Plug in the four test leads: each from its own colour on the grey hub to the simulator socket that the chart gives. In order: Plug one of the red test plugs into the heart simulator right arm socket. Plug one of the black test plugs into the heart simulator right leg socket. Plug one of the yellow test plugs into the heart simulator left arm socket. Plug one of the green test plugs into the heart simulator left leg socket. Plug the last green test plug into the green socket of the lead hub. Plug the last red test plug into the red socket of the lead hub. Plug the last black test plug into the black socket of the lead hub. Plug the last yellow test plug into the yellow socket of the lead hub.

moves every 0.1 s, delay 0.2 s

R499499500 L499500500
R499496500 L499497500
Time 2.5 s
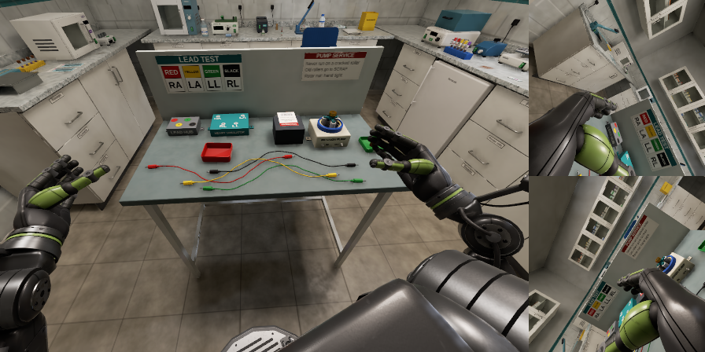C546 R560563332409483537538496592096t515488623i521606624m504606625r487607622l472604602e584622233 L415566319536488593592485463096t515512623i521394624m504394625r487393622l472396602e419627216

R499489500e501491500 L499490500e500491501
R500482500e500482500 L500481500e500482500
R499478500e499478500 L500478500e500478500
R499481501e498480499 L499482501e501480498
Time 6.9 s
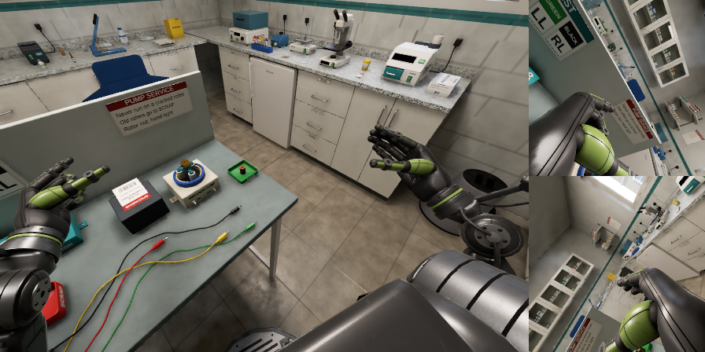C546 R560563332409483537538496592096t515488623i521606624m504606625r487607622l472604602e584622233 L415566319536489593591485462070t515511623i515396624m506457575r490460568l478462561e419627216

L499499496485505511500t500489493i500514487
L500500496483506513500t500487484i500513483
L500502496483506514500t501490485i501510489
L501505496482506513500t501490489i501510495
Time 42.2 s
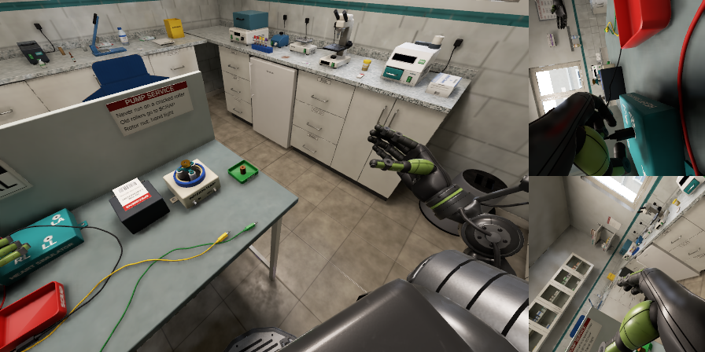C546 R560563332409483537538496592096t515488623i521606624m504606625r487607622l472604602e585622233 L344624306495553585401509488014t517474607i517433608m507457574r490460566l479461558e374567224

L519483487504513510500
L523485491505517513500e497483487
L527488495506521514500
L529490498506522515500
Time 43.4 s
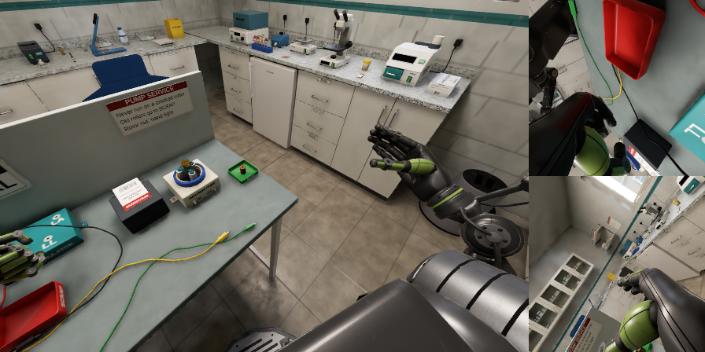C546 R560563332409483537538496592096t515488623i521606624m504606625r487607622l472604602e585622233 L375611301538542582432452556014t517474607i517433608m507457574r490460566l478461559e371551213

L529497506507522517500
L530497506507523517500
L531496506506523516500
L531497506506523516500
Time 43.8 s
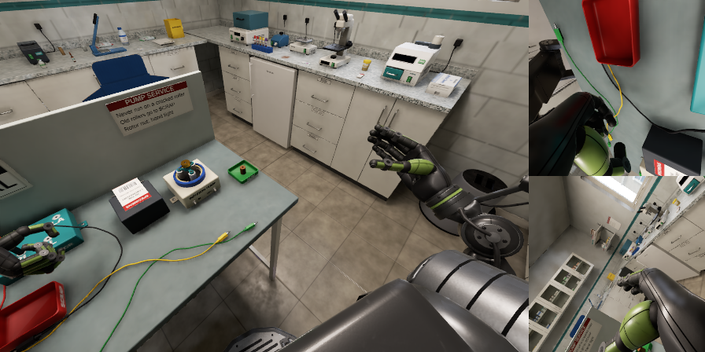C546 R560563332409483537538496592096t515488623i521606624m504606625r487607622l472604602e585622233 L388610303553546571468433567014t517474607i517433608m507457574r490460566l478461559e372546217

L530498507506522516500
L530499507506522516500
L531500506506523516500
L531500506506523516500e508484520
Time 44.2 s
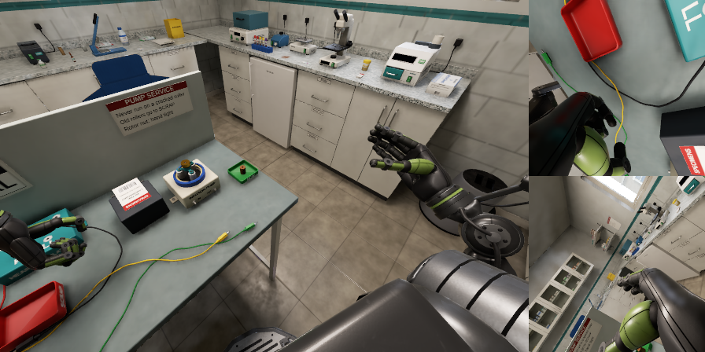C546 R560563332409483537538496592096t515488623i521606624m504606625r487607622l472604602e585622233 L402610305563555555509424564014t517474607i517433608m507457574r490460566l478461559e373542223

L531500506507522516500
L532500506507522516500
L532502506506522516500
L532503506506522516500
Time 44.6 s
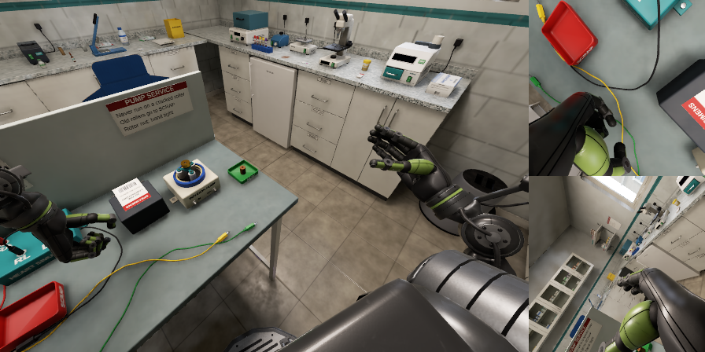C546 R560563332409483537539496592096t515488623i521606624m504606625r487607622l472604602e585622233 L415610307564566539548426547014t517474607i517433608m507457574r490460566l478461559e377536231

L532503505507523516500
L532504505507523516500e522484530
L532504505506522516500
L533505505506522516500
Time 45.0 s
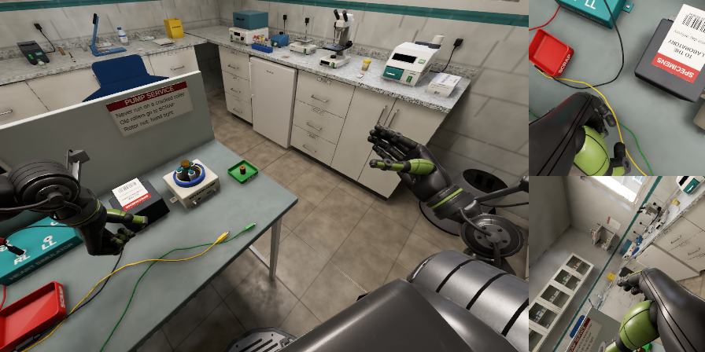C546 R560563332409483537539496592096t515488623i521606624m504606625r487607622l472604602e585622232 L429612309558578524576438518014t517474607i517433608m507457574r490460566l478461559e383530243

L532506505507523516500
L532507505507523516500
L532508504507522516500
L532509503507522516500e533504530
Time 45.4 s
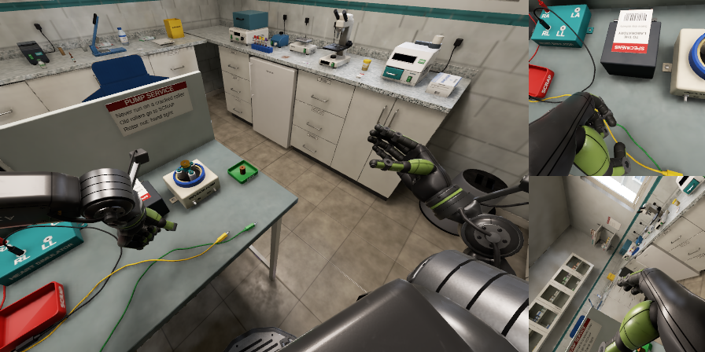C546 R560563332409483537539496592096t515488623i521606624m504606625r487607622l472604602e585622232 L442615312544589515590459484014t517474607i517433608m507457574r490460566l478461559e394525257

L531511503507522516500e526517528
L529512503506521515500e521527526
L525511503505518512500e517529521
L518510502504513509500e512525515
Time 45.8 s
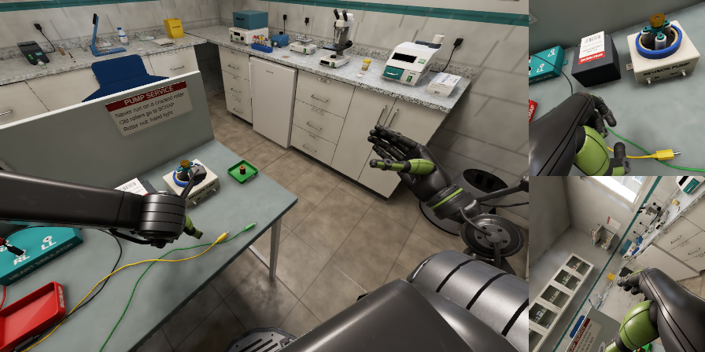C546 R560563332409483537539496592096t515488623i521606624m504606625r487607622l472604602e584622232 L455620313525596512585484450014t517474607i517433608m507457574r490460566l478461559e408527270

L511507500503508506500e507518509
hold
L500500499
hold
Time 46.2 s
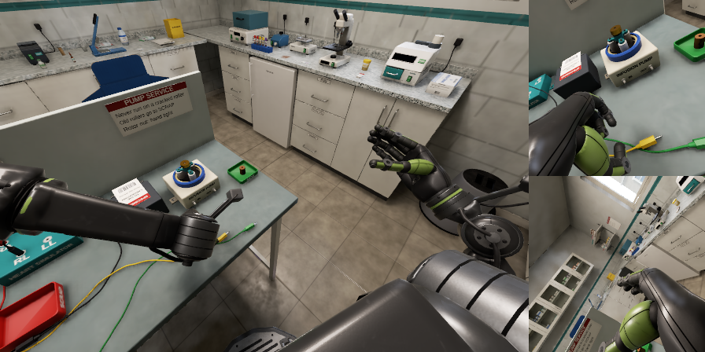C546 R559563332409483537538496592096t515488623i521606624m504606625r487607622l472604602e584622232 L463625315513598514574499433014t517474607i517433608m507457574r490460566l478461559e413537277

hold
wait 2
L498500498
L497500498
hold
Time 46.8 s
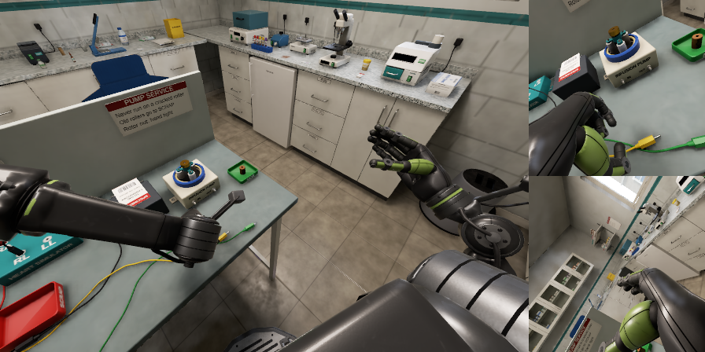C546 R560563332409483537538496592096t515488623i521606624m504606625r487607622l472604602e584622232 L463625315513598514574500433014t517474607i517433608m507457574r490460566l478461559e413537277

hold
hold
L503508501500501500500e500513503
L507517503e498528505
L509523504500502500500e499540505
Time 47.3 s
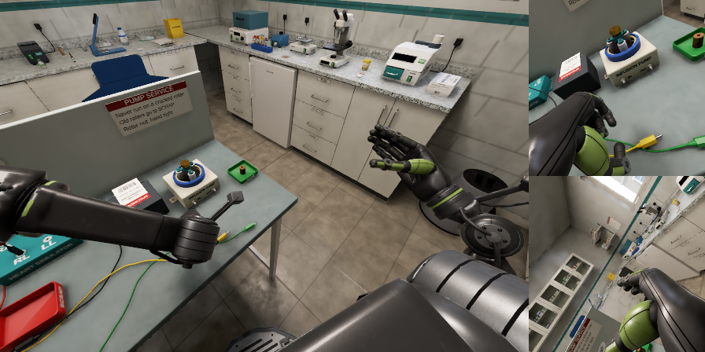C546 R560563332409483537538496592096t515488623i521606624m504606625r487607622l472604602e585622232 L463625314513598514574500433014t517474607i517433608m507457574r490460566l478461559e413538277

L508525505e503536505
L507524504501501500500
L506521502
L504517501
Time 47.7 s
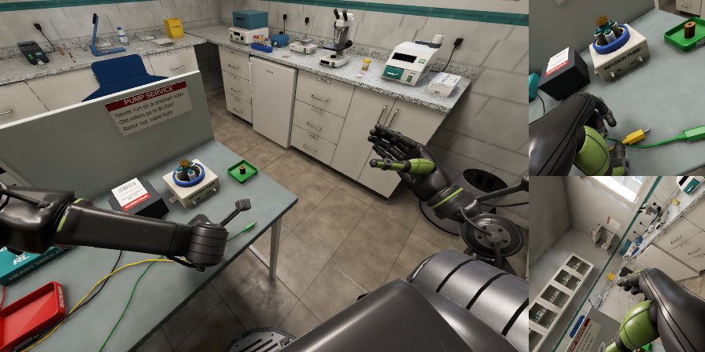C546 R560563332409483537539496592096t515488623i521606624m504606625r487607622l472604602e585622232 L467634316513598513572500431014t517474607i517433608m507457574r490460566l478461559e413552279

L502511500
L501505499
L499503499
Lt501496501i501505500
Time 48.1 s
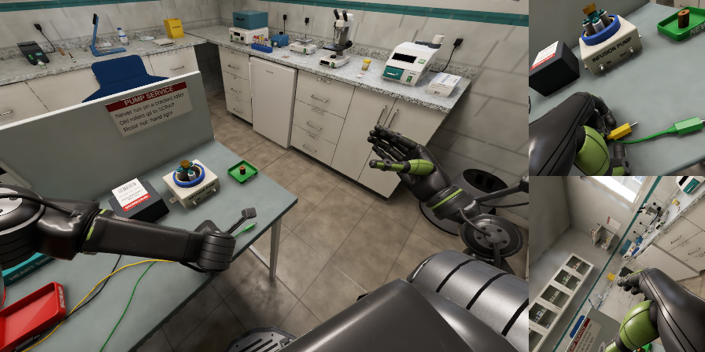C546 R559563332409483537539496592096t515488623i521606624m504606625r487607622l472604602e584622232 L469642318513598514572500431014t516473606i517433608m507457574r490460566l478461559e416558281

hold
Li500505500
Li500505500
Lt500498501
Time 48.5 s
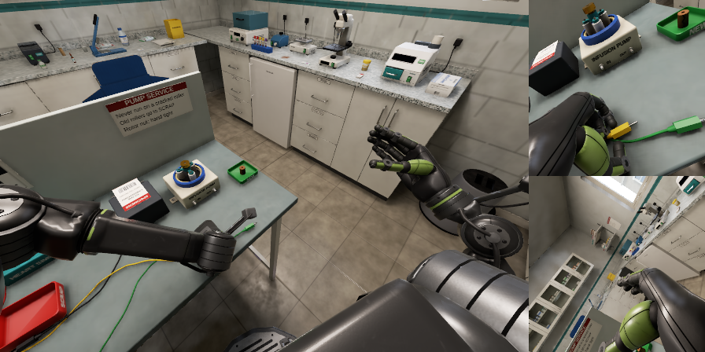C546 R559563332409483537538496592096t515488623i521606624m504606625r487607622l472604602e584622233 L469642318513598514572500430010t517471606i518436608m507457574r490460566l478461559e416558281

Lt500502501i500505501
Lt500501500i500501500
Lt501496499i501504498m500500499r500500499
Lt501490497i501507496m500500497r500500497l501499498
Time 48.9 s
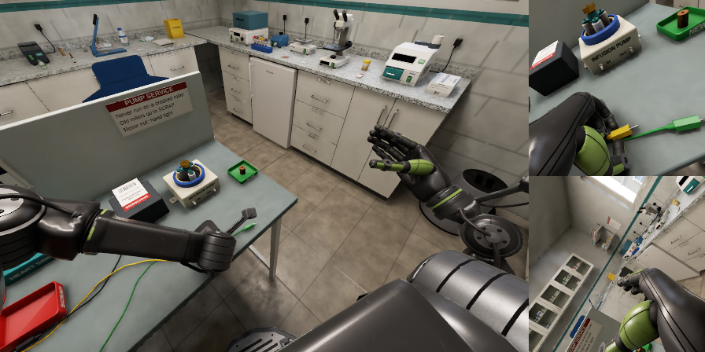C546 R559563332409483537539496592096t515488623i521606624m504606625r487607622l472604602e584622233 L469642318513598514572500430006t517470606i518441608m507457574r490460566l478461559e416558281

Lt501488496i502510495l501499497
Lt501489496i502510495m500500497r500500497
Lm500500497r500500497l501499498
Li502510496m500500497r500500497l501499498
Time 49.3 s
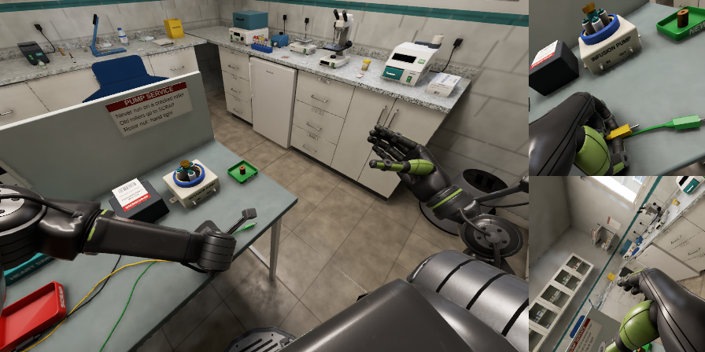C546 R559563332409483537538496592096t515488623i521606624m504606625r487607622l472604602e584622233 L469642318513598514572500430002t518467605i519443606m507457571r490460564l479461557e416558281

L498502500t501490496m500500497r500500497l500500498
Lm500500497r500499497l500500498
L498499500
L496490500500501501500i499509496m500500497r500499497l500499498
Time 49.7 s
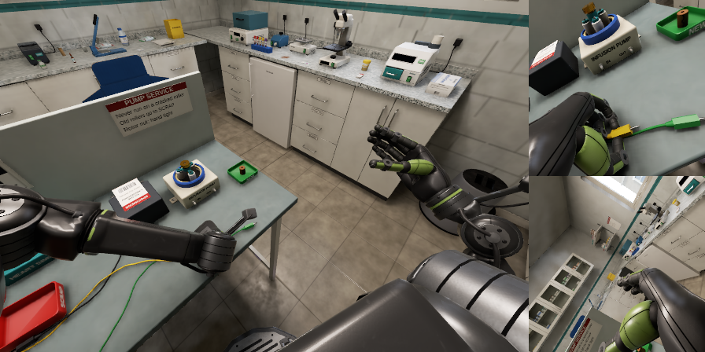C546 R559563332409483537538496592096t515488623i521606624m504606625r487607622l472604602e584622233 L469642318513598514572500430001t518466605i521443607m507456568r490460560l479460554e416558281

L494479499t501491496
L490468498499502503500t501493497i499507497m500499498r500499498l500499498
L485461496499505505500t500496498i499505498m500499498
L478454494499507507500t500497498i499504498m500499499r500499499
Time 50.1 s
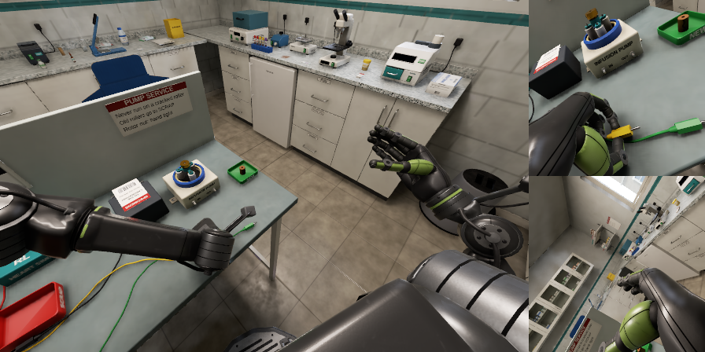C546 R559563332409483537538496592096t515488623i521606624m504606625r487607622l472604602e584622232 L468638317513598514571501430001t517466606i520443607m507456564r490459557l478459552e414555280

L470453492498509510500m500500501r500499500l500500501
L460459490498511512500t501496497i501505498
L451467488498513514500t500495497i501506497
L445479487497515515500t500496498i501505498m500500499l501500500
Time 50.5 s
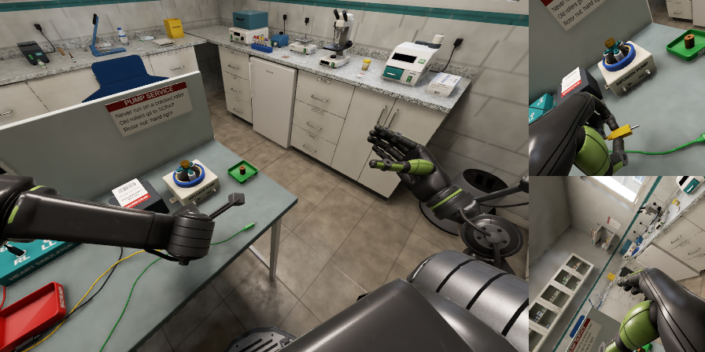C546 R559563332409483537538496592096t515488623i521606624m504606625r487607622l472604602e584622232 L458620315503599511564507423002t517466607i518443608m507455563r490458556l478458551e407538274

L443488487497515516500t500495498i501506498
L442495488497515516500t500494497i501507497e468495457
L441499492497515516500t501493496l500500499e461515452
L440501497497514516500t501492495i502508496m500499500e459530448
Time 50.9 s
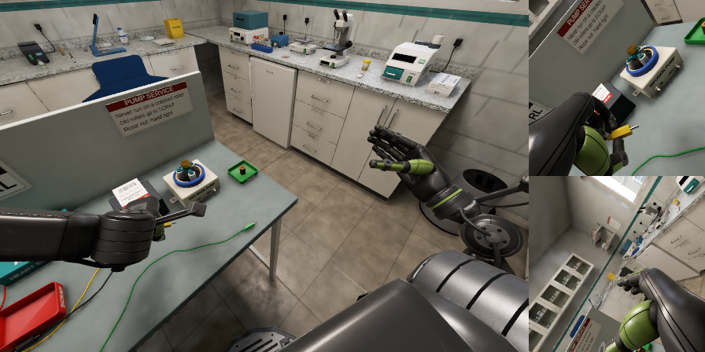C546 R560563332409483537538496592096t515488623i521606624m504606625r487607622l472604602e584622232 L435610310483598509543515411002t517467607i519443608m507456563r490457557l478458552e393527257

L439500502497514516500t501491495r499500499e465536447
L439500507497515516500e474532450
L439500511498514516500t501492496e483524458
L441500516498514516500e490518469
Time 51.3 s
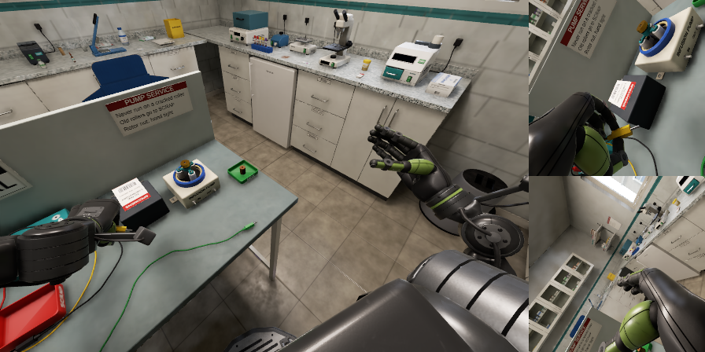C546 R560563332409483537538496592096t515488623i521606624m504606625r487607622l472604602e585622233 L409609309463592511519518403002t517466606i519443608m507455563r490457556l478458551e377536235

L442499519498514515500e494512477
L443499521498514515500e496512485
L443500523498514515500e498509494
L443502524498514515500
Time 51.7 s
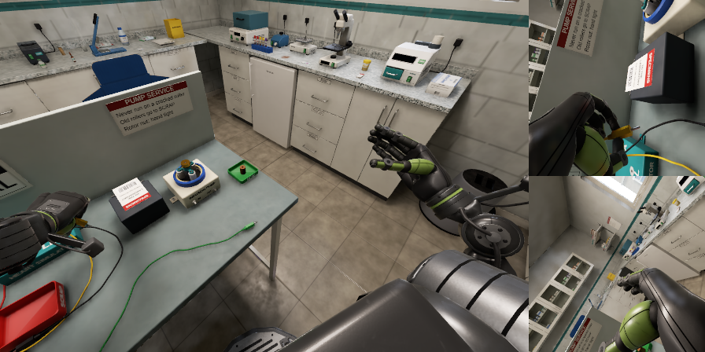C546 R560563332409483537538496592096t515488623i521606624m504606625r487607622l472604602e585621233 L382609316446582517494516402002t517466607i520443608m507455563r489457556l478458551e373544221

L445504524498514515500
L448506523498514514500
L454509521498513513500
L466511517499510511500
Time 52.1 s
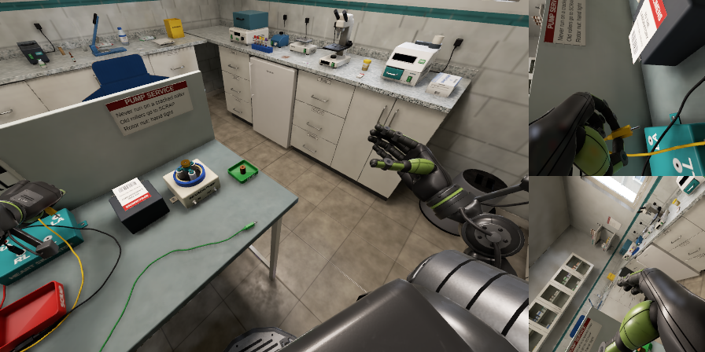C546 R560563332409483537539496592096t515488623i521606624m504606625r487607622l472604602e585621233 L357610326433569527471509405002t517466607i520443608m507455563r489457556l478458551e372547221

L479510512499507507500
L491505506500504504500
Lt501495497i500506497
L501498499500500500500t501496498i500504498
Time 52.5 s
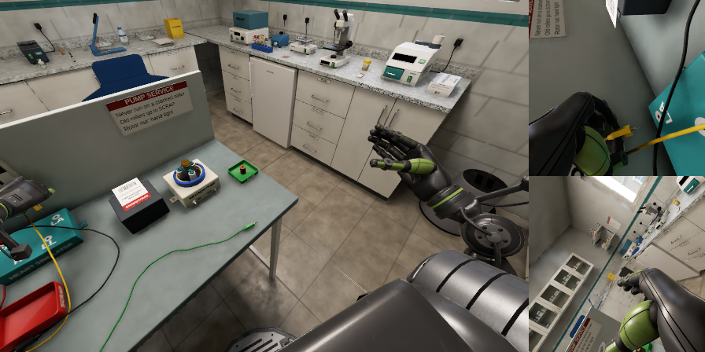C546 R560563332409483537539496592096t515488623i521606624m504606625r487607622l472604602e585621233 L340614333428560536456500410002t517466607i520443608m507455563r489457556l478458551e374550228

Lm500501501r500500501l501500501
hold
L501500500i500505498m500501502r500500501l501500502
L502504502503500499500
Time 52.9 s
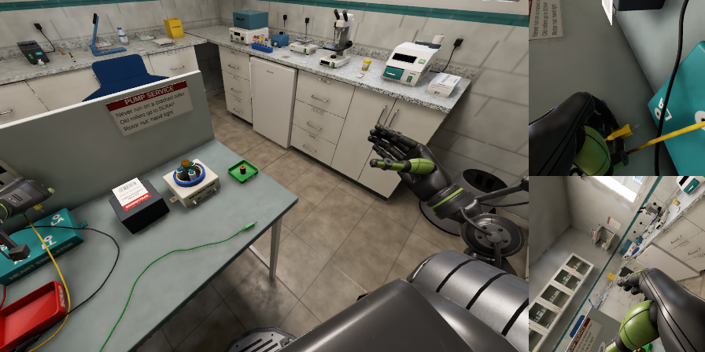C546 R560563332409483537538496592096t515488623i521606624m504606625r487607622l472604602e585621233 L340614334428559537455500411003t518467607i519443608m507455563r489457556l478458551e374550229

L503509503506500497500
L501510501505500497500
L500507501
L501503501
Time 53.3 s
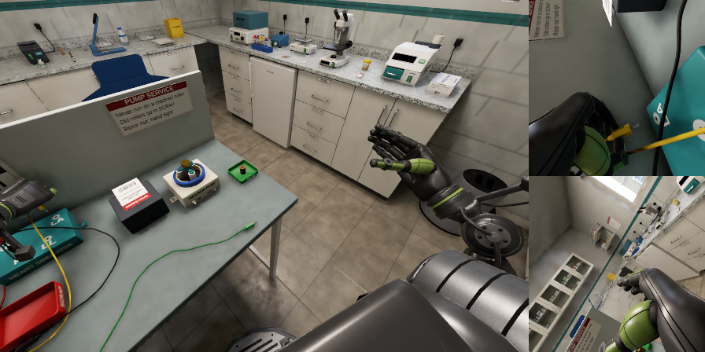C546 R560563332409483537538496592096t515488623i521606624m504606625r487607622l472604602e585621233 L340616334429559538455503411002t518467607i518443608m507456565r490457557l478459552e373555228

hold
hold
L501499500
hold
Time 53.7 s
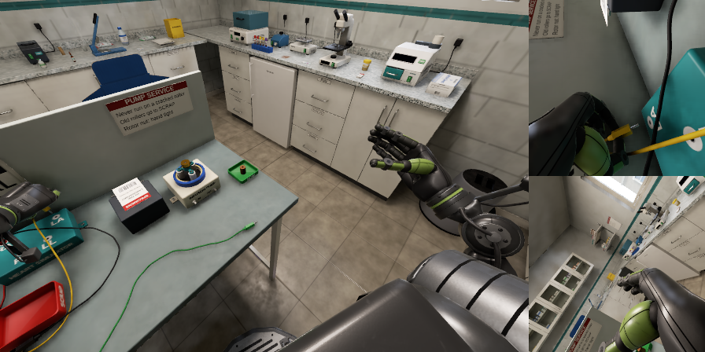C546 R560563332409483537538496592096t515488623i521606624m504606625r487607622l472604602e585621233 L340619335430559540455507411002t518467607i518443608m507456565r490457557l478458553e373560227

L501501500
L500506500499500501500
L500510500
L500510500
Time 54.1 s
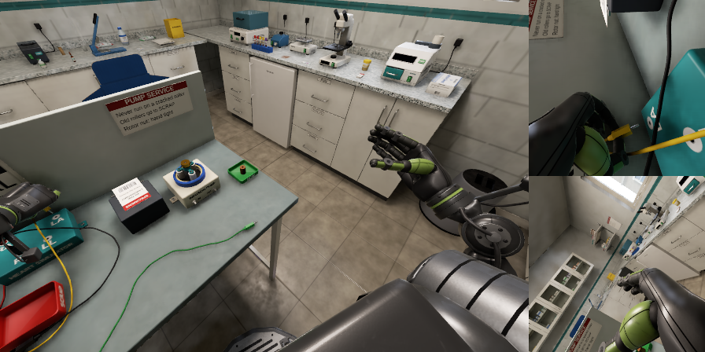C546 R560563332409483537538496592096t515488623i521606624m504606625r487607622l472604602e585621233 L340619335430559540455507411002t518467607i518443608m507456565r490457557l478458553e373560227

L501506499
hold
L503501497
L506500496t501495497i501506497m500500499
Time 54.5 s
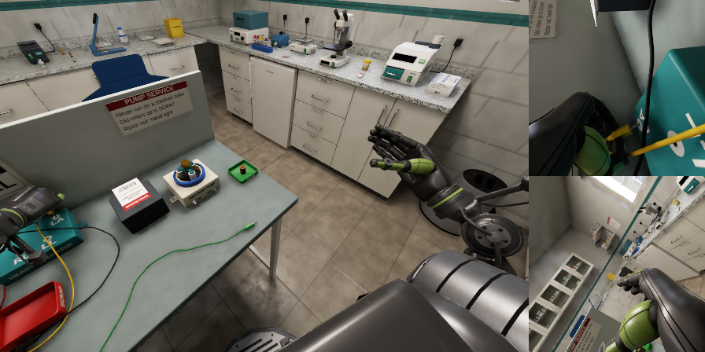C546 R560563332409483537538496592096t515488623i521606624m504606625r487607622l472604602e585621233 L340623335429558540455506411002t518467607i518443608m507456565r490457557l478458553e374564228

L509500495t501494497i501507497m500499499l500500499
L509500495t501493497m500499498r500500499
L508501496t501492496i501508496
L505503497i502509496l500500499
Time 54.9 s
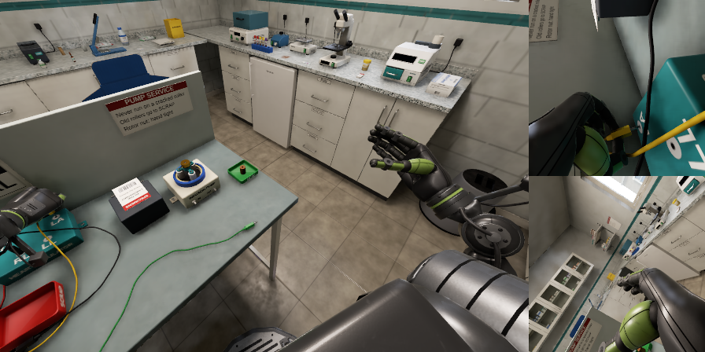C546 R560563332409483537538496592096t515488623i521606624m504606625r487607622l472604602e585621233 L342623334429558540455506411002t517466607i518443608m507456564r490457557l478458552e373564226

L502503498i502508496r500499499
Lt502492496
L500503499
hold
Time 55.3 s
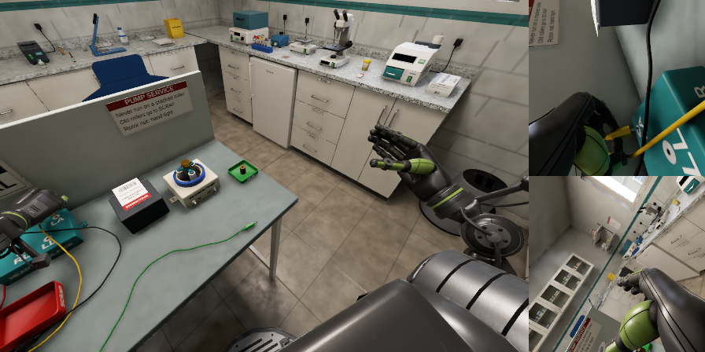C546 R560563332409483537538496592096t515488623i521606624m504606625r487607622l472604602e585621233 L344623334429558540455506411002t516466606i519443608m507455563r490457556l478459551e373566224

Li501509495
L500501498499500500500
L499497498
L497491499498500500500
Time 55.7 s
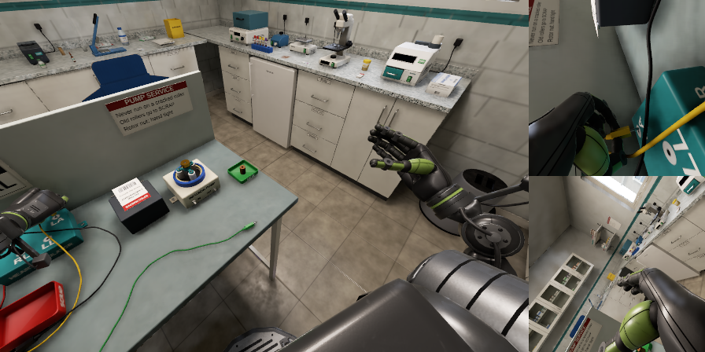C546 R560563332409483537538496592096t515488623i521606624m504606625r487607622l472604602e585621233 L344623334429558540455506411002t516466606i520443608m507455563r490457556l478458551e373566224

L494484501498500501500t501494498i500507497
L492482502498500502500t501497498i500504498
L492486501497500502500t501496498m500500501r500501501l501500501
L494491500i501505498
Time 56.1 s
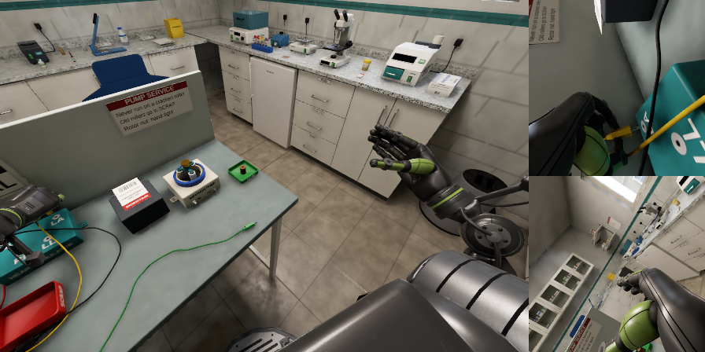C546 R560563332409483537539496592096t515488623i521606624m504606625r487607622l472604602e585621233 L343620333429559538455504411002t517466606i519443608m507455563r490457556l478458551e373561225

L497495500m500501502
hold
hold
hold
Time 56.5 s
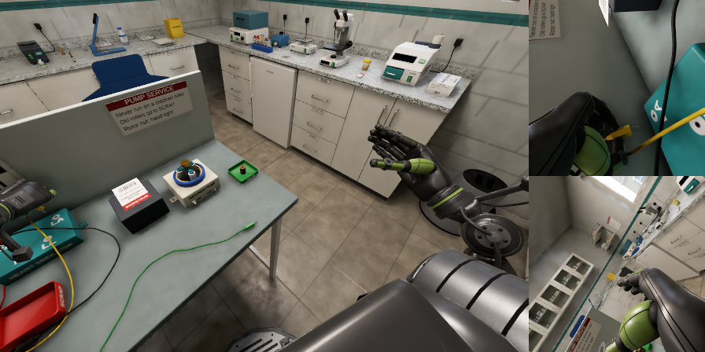C546 R560563332409483537538496592096t515488623i521606624m504606625r487607622l472604602e585621233 L340616334428559537455500411002t517466607i519443608m507455564r490458557l478459552e373556227

L501499499
hold
L504504500501500499500
L508509501503500498500
L507512500503500499500
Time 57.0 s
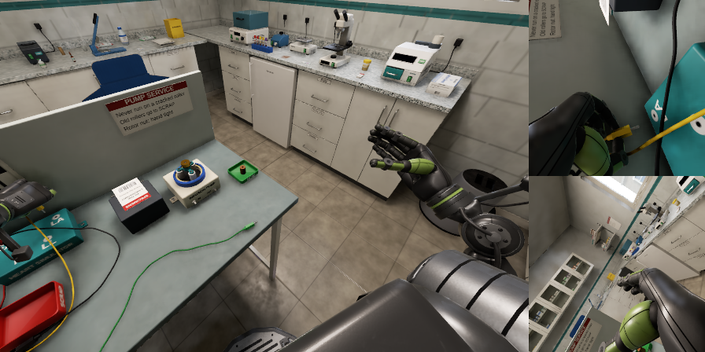C546 R560563332409483537538496592096t515488623i521606624m504606625r487607622l472604602e585621233 L340616334428559537455501411002t517466607i519443608m507456565r490458557l478459552e373556227

L502512499
L500510499501500500500
L501508500
L501504499
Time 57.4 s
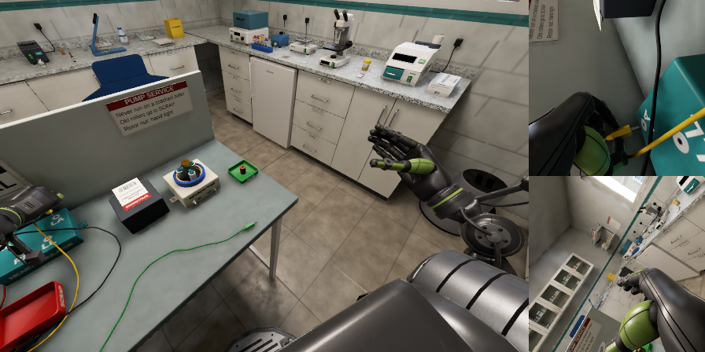C546 R560563332409483537538496592096t515488623i521606624m504606625r487607622l472604602e585621233 L342621334429559539455504411002t517466607i519443608m507456565r490458557l478459552e373562226

L502501499
L503500497
L505499497
L505499497t501495498i501506497r500500501
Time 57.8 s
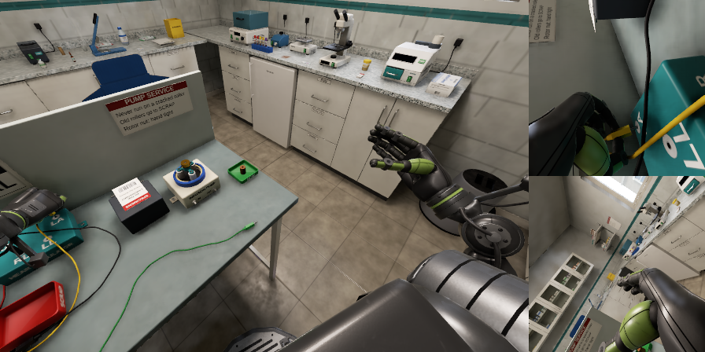C546 R560563332409483537538496592096t515488623i521606624m504606625r487607622l472604602e585621233 L342623334429559539455505411002t517466607i519443608m507456565r490458557l478459552e374565226

L506500497i501507497m500499499r500499500
L504501497t501493497i501507496
L502502498i501508496m500499498r500500499l500500499
Lt501492496i501509496r500500499
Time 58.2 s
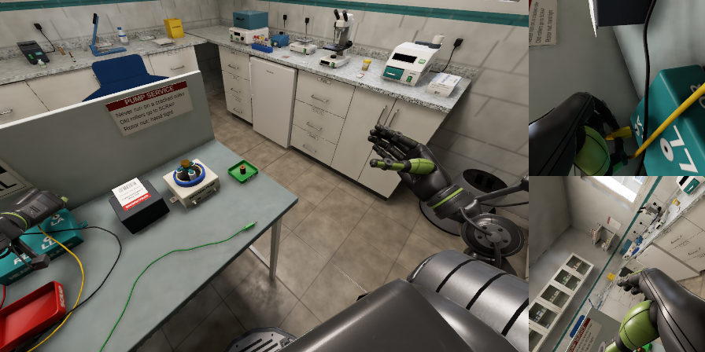C546 R560563332409483537538496592096t515488623i521606624m504606625r487607622l472604602e585621233 L344623333429559539455505411002t517466607i519443608m507455565r490457557l478459552e373565224

Lt502491496i502509496
hold
Lr500500499
L500502499t502490495i501510494
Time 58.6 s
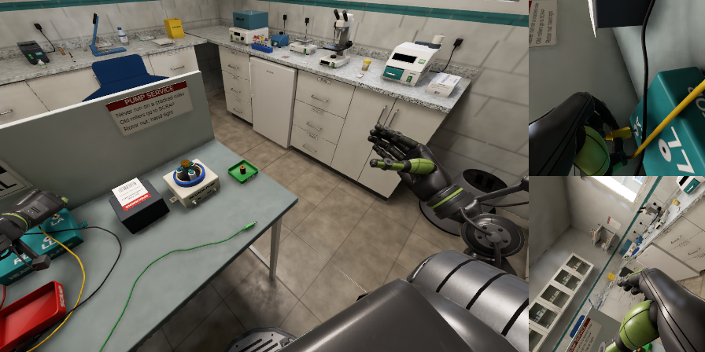C546 R560563332409483537538496592096t515488623i521606624m504606625r487607622l472604602e585621233 L344623333429558539455505411002t517466607i519444608m507455563r490457556l478459551e373566224

L500503499t502486493i501514492
L500503499t503485492i502514491
L500504499t503485492
L500505499
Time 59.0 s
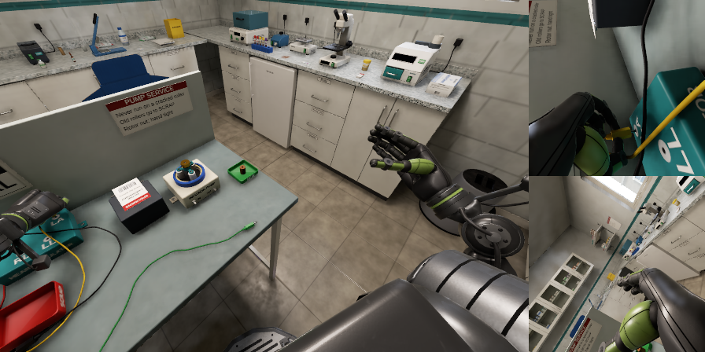C546 R560563332409483537538496592096t515488623i521606624m504606625r487607622l472604602e585621233 L344623333429558539455505411002t516466607i520444608m507455563r490457556l478459551e373566224

L500506499
L500504500
L501504499
hold
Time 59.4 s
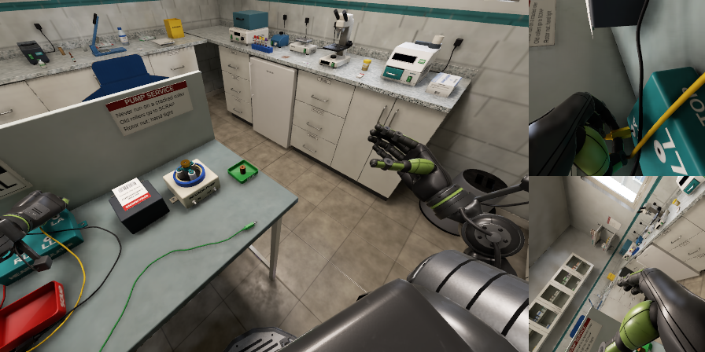C546 R560563332409483537538496592096t515488623i521606624m504606625r487607622l472604602e585621233 L344625333429558539455505411002t516466606i518444608m507455563r490457556l478459551e373567224

L500504499
hold
hold
Lt504482490i504517489
